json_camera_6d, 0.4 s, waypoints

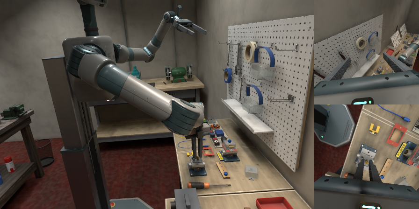R 211 266 1079, 9 94 32, 97 -16 20, 18. L 259 -445 1280, 67 58 -47, -70 28 -65, 128. Base. Camera 700, -9 -94 -32
{"right": {"position": [0.211, 0.266, 1.079], "rotation": [-0.244, -0.287, 0.926, 0.966, -0.162, 0.204], "gripper": 0.018}, "left": {"position": [0.259, -0.445, 1.280], "rotation": [0.247, -0.765, -0.595, -0.702, 0.282, -0.654], "gripper": 0.128}, "base": [0.000, 0.000, 0.000]}

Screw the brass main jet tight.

{"right": {"position": [0.211, 0.267, 1.078], "rotation": [-0.925, -0.041, 0.378, 0.370, -0.327, 0.870], "gripper": 0.018}, "left": {"position": [0.259, -0.445, 1.280], "rotation": [0.246, -0.764, -0.596, -0.702, 0.284, -0.653], "gripper": 0.128}, "base": [0.000, 0.000, 0.000]}
